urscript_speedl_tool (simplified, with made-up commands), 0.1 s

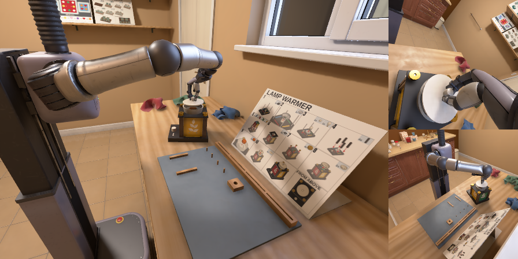R 1 258 809, 0 100 0, -72 0 69, 10, tips 13 26 104, 19 50 106, 5 47 105, -8 36 47. Base. Camera 458, 1 47 88, 100 -2 0

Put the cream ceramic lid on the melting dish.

speedl(in_tool([0.001, 0.000, 0.009, -0.07, 0.07, 0.00]), a=5)
rq_move(255)
set_thumb([0.000, 0.000, 0.000])
set_index([0.000, 0.000, 0.000])
set_middle([0.000, 0.000, 0.000])
set_ring([0.000, 0.000, 0.000])
set_base([0.000, 0.000, 0.00])
